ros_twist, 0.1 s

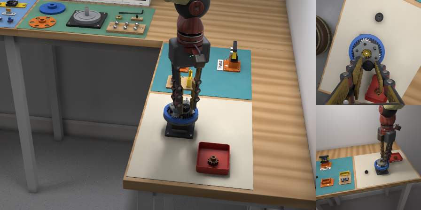R 727 211 104, 0 1 -100, 93 37 0, 28. Camera 754 -922 849, -7 83 -56, 99 10 2

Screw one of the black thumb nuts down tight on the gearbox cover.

twist: {linear: {x: -0.002, y: 0.000, z: 0.004}, angular: {x: -0.01, y: 0.00, z: 0.12}}
gripper: {position: 0.015}
